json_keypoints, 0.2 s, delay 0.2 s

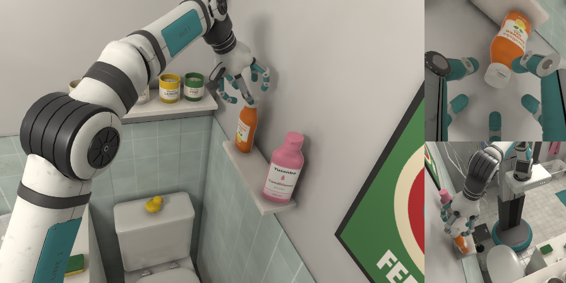R 499 -551 215, 3 -55 -83, 96 -21 17, 74, tips 0 -45 147, 43 -14 147, 26 36 146, -27 36 147, -43 -14 147. Camera -148 -189 584, 73 -31 -61, -32 -94 10
{"arm": {"points": [495.5, -484.8, 314.6, 454.0, -541.1, 206.4, 544.2, -560.8, 222.8], "thumb": [0.0, -45.0, 146.5], "index": [42.5, -14.0, 146.8], "middle": [26.1, 36.2, 146.5], "ring": [-26.6, 36.2, 146.9], "little": [-43.3, -14.3, 146.7]}}

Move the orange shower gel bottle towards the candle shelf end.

{"arm": {"points": [490.9, -405.8, 343.8, 449.0, -462.0, 235.6, 539.9, -481.9, 251.9], "thumb": [0.0, -45.1, 146.5], "index": [42.9, -14.2, 146.8], "middle": [26.4, 36.8, 146.4], "ring": [-26.8, 36.7, 146.9], "little": [-43.5, -14.2, 146.6]}}
